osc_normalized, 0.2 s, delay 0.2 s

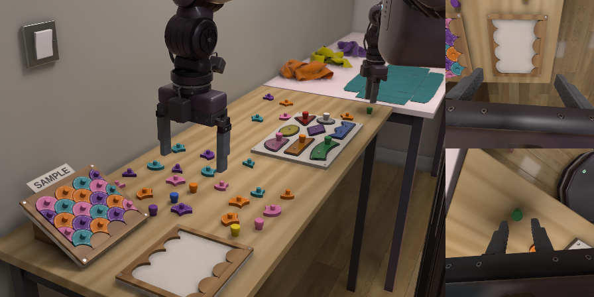R 88 -574 61, 0 0 -100, -33 94 0, 34. L 463 408 235, 0 0 -100, -93 36 0, 110. Base. Camera 251 1197 609, 18 -90 -40, -98 -20 1

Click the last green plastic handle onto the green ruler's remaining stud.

[-0.003, -0.003, -0.001, 0.000, 0.000, 0.000, 0.38, 0.000, 0.000, 0.000, 0.000, 0.000, 0.000, -1.00, 0.000, 0.000, 0.000]
